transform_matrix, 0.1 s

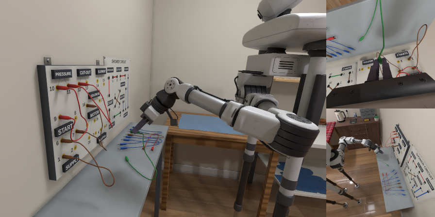R 715 111 992, 63 -8 -77, 14 99 1, 10. Base. Camera 615 773 1247, 0 -97 -24, -100 -1 6
matrix: -0.762 0.136 0.634 0.715 0.111 0.991 -0.079 0.111 -0.639 0.010 -0.770 0.992; gripper: 0.010
base: 0.000 0.000 0.000

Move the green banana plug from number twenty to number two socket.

matrix: -0.764 0.134 0.632 0.732 0.111 0.991 -0.076 0.161 -0.636 0.012 -0.772 0.963; gripper: 0.000
